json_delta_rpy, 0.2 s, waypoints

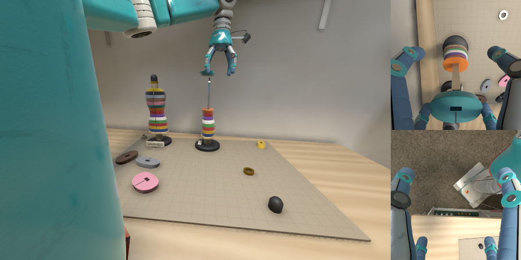R 312 -222 439, -28 -20 -94, -9 98 -19, 126, tips 0 -73 123, 72 0 123, 0 72 123, -72 0 123. L 508 469 315, -1 -1 -100, 9 -100 0, 106, tips 0 59 123, 59 0 123, 0 -60 123, -60 0 123. Base. Head 56 18. Camera 130 77 261, 54 78 -31, 82 -57 0

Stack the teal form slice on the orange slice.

{"right": {"position": {"x": -0.3, "y": 0.1, "z": 0.1}, "ring": {"ring_x": 0.1, "ring_y": 0.0, "ring_z": 0.0}}, "left": {"position": {"x": 2.8, "y": -2.4, "z": -3.5}, "rotation": {"roll": 0.3, "pitch": 0.5, "yaw": 0.0}, "grip": 0.72, "index": {"index_x": 0.3, "index_y": 0.0, "index_z": -0.1}, "middle": {"middle_x": 0.0, "middle_y": 9.0, "middle_z": 2.0}, "ring": {"ring_x": 8.5, "ring_y": 0.0, "ring_z": 0.8}}, "base": {"forward": 0.2, "left": 0.0, "turn_left": 0.0}, "head": {"pan": -0.2, "tilt": 0.1}}
